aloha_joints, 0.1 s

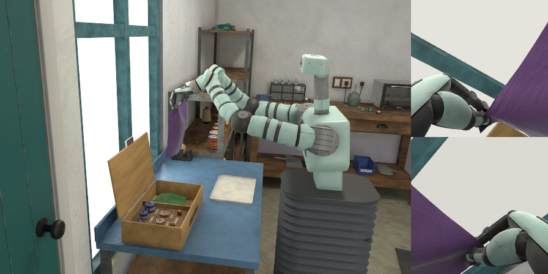R joints 86 40 -24 74 67 -101 61, 693 -196 424, 34 1 -94, 94 1 34, 0, tips 15 36 105, 19 43 106, 2 37 105. L joints 102 18 -38 55 55 -107 72, 693 34 423, 33 21 -92, -94 -1 -34, 0, tips 11 -38 104, 20 -42 105, 2 -39 106. Torso joints 242. Base. Camera 291 1589 758, 16 -95 -28, -98 -17 3
[1.782, 0.317, -0.662, 0.956, 0.965, -1.864, 1.257, 0.00, 0.011, -0.038, 0.104, 0.020, -0.042, 0.105, 0.002, -0.039, 0.106, 1.501, 0.700, -0.415, 1.292, 1.177, -1.764, 1.057, 0.00, 0.015, 0.036, 0.105, 0.019, 0.043, 0.106, 0.002, 0.037, 0.105, 0.242, 0.000, 0.000, 0.000]

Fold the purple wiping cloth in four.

[1.781, 0.317, -0.662, 0.956, 0.965, -1.864, 1.258, 0.00, 0.015, -0.059, 0.095, 0.015, -0.025, 0.098, 0.004, -0.030, 0.101, 1.502, 0.698, -0.416, 1.290, 1.175, -1.763, 1.057, 0.00, 0.015, 0.059, 0.095, 0.017, 0.028, 0.099, 0.004, 0.031, 0.101, 0.242, 0.000, 0.000, 0.000]
